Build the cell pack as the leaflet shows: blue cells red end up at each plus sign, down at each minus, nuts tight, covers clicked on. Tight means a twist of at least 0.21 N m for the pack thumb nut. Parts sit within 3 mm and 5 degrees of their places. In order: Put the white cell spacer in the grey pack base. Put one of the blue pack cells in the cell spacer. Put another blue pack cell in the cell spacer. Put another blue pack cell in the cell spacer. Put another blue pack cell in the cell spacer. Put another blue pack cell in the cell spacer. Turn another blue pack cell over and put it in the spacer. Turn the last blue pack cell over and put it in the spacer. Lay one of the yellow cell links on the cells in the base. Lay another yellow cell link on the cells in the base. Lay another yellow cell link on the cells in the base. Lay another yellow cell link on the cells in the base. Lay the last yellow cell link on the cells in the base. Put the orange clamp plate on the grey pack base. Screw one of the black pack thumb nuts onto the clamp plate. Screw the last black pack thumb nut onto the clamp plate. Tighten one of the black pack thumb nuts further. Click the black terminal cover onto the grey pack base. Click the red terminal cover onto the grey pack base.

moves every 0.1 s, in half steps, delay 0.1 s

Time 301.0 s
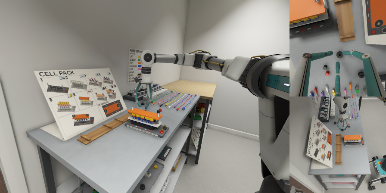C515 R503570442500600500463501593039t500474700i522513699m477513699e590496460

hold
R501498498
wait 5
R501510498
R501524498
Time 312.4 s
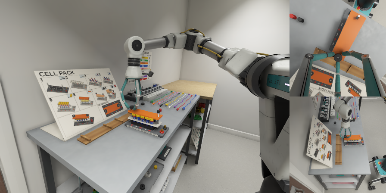C515 R488558405500600500453500412034t500479699i520513699m478512699e566469445

R497498495502344501500m501499500
R499498496502342501500e496522507
R501498496500342500500m501500500
R501498498500344500500
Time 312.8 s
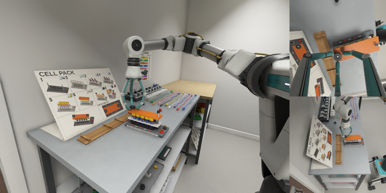C515 R488558405500600500545500411037t500476699i522512699m478512699e565474446

R501498498500344500500e501526511
R501496498500344500500
R501498496502342501500
R501496496502342501500e500518506
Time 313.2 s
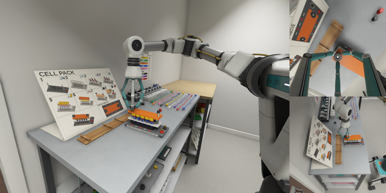C515 R487557405500600500597500476037t500476699i522512699m478513699e565478448

R501498496502342501500
R501498498501344498500
R501498498501344498500
R501498498501344498500e498518506
